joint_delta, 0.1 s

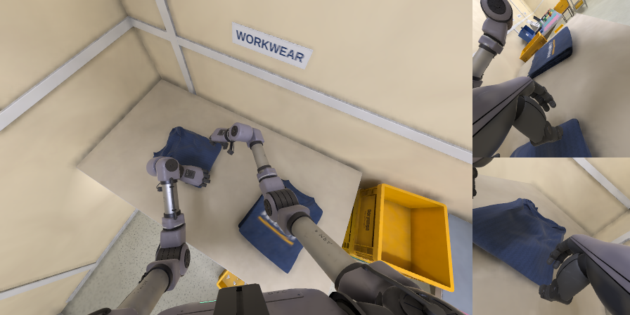R joints 32 -11 52 -155 62 117, 584 42 79, 2 3 -100, 51 86 4, 40, tips 15 19 124, 23 74 125, 5 75 125, -13 75 122, -34 75 109. L joints 7 -2 103 40 -112 -97, 402 153 79, 12 -7 -99, 34 94 -3, 38, tips 15 -21 124, 23 -73 125, 5 -75 125, -13 -74 122, -34 -75 109. Torso joints 627. Base. Camera 216 -6 834, 36 -4 -93, -11 -99 0

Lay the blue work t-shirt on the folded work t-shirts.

R504500491503495495501t500500500i500500500m500501500r500501500l500500500 L497496501495498496502t500501500i500499500m500500500r500500499l500499500 B500500500
